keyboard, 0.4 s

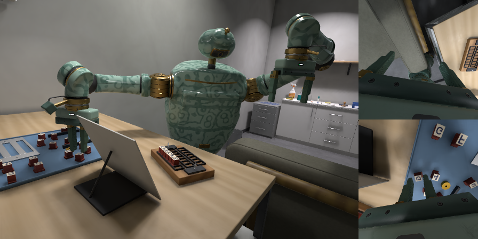R -292 251 572, -1 100 -4, -98 0 18, 25. L 359 69 645, 0 100 0, -98 0 -19, 110. Base. Camera 301, 2 24 97, 100 -6 0

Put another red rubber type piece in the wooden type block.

R> d1 f18 s1
